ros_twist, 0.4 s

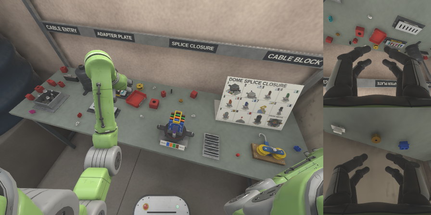R 306 -794 891, 18 -66 -73, 96 26 0, 41, tips 19 -29 146, 18 28 147, -18 28 147, -18 -28 147. L 583 188 1133, 50 0 -87, 0 100 0, 29, tips 18 23 147, 18 -22 146, -18 -22 146, -18 22 146. Base. Head 0 52. Camera 108 -1 1599, 61 0 -79, 0 -100 0

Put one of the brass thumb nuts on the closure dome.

right_twist: {linear: {x: 0.006, y: -0.034, z: -0.126}, angular: {x: 0.00, y: 0.00, z: 0.00}}
right_gripper: {position: 0.041}
right_thumb: {thumb_x: 0.000, thumb_y: 0.000, thumb_z: 0.000}
right_index: {index_x: 0.000, index_y: 0.000, index_z: 0.000}
right_middle: {middle_x: 0.000, middle_y: 0.000, middle_z: 0.000}
right_ring: {ring_x: 0.000, ring_y: 0.000, ring_z: 0.000}
left_twist: {linear: {x: 0.000, y: -0.001, z: 0.000}, angular: {x: 0.00, y: 0.00, z: 0.00}}
left_gripper: {position: 0.029}
left_thumb: {thumb_x: 0.000, thumb_y: 0.000, thumb_z: 0.000}
left_index: {index_x: 0.000, index_y: 0.000, index_z: 0.000}
left_middle: {middle_x: 0.000, middle_y: 0.000, middle_z: 0.000}
left_ring: {ring_x: 0.000, ring_y: 0.000, ring_z: 0.000}
cmd_vel: {linear: {x: 0.000, y: 0.000}, angular: {z: 0.000}}
head: {pan: 0.00, tilt: 0.00}
